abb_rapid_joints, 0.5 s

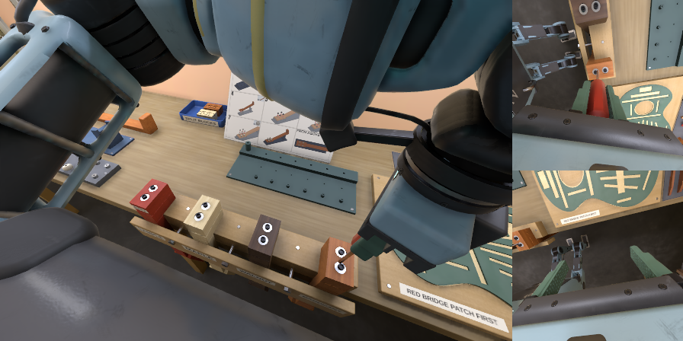R joints 39 114 23 126 131 -102 43, 291 -365 303, 0 0 -100, 0 -100 0, 110. L joints 140 1 -84 104 114 -91 -9, 322 -74 219, 0 1 -100, 92 -39 0, 26. Torso joints 405. Base. Head 20 48. Camera 188 27 448, 63 23 -74, 34 -94 0
T_ROB_R: MoveAbsJ [39.3,114.2,23.4,125.9,131.4,-102.2,43.0], vmax, fine, tool0;
T_ROB_R: g_MoveTo 110.0;
T_ROB_L: MoveAbsJ [140.2,1.0,-83.9,103.5,114.2,-91.3,-9.4], vmax, fine, tool0;
T_ROB_L: g_MoveTo 26.2;
Set_torso [404.8];
Set_base [0.0,0.0,0.0];
Set_head [20.0,48.1];

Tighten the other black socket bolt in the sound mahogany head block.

T_ROB_R: MoveAbsJ [39.3,114.1,23.3,126.0,131.4,-102.2,43.0], vmax, fine, tool0;
T_ROB_L: MoveAbsJ [148.9,1.8,-91.8,103.6,121.4,-82.6,47.0], vmax, fine, tool0;
T_ROB_L: g_MoveTo 0.0;
Set_base [0.0,-0.2,0.0];
